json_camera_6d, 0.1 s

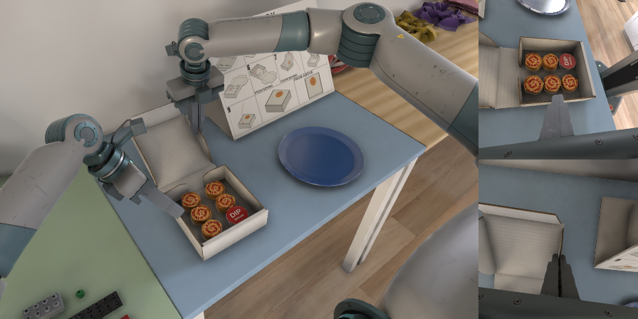R -112 -81 927, -8 63 77, 82 -40 41, 2. L -134 108 750, 54 56 63, 55 34 -77, 0. Base. Camera 1421, 1 -70 -71
{"right": {"position": [-0.112, -0.081, 0.927], "rotation": [-0.562, -0.672, 0.483, 0.823, -0.395, 0.408], "gripper": 0.002}, "left": {"position": [-0.134, 0.108, 0.750], "rotation": [0.641, -0.758, 0.126, 0.547, 0.336, -0.767], "gripper": 0.000}, "base": [0.000, 0.000, 0.000]}

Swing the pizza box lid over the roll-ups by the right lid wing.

{"right": {"position": [-0.112, -0.081, 0.927], "rotation": [-0.561, -0.675, 0.479, 0.823, -0.391, 0.412], "gripper": 0.004}, "left": {"position": [-0.133, 0.109, 0.751], "rotation": [0.640, -0.758, 0.125, 0.547, 0.335, -0.767], "gripper": 0.000}, "base": [0.000, 0.000, 0.000]}
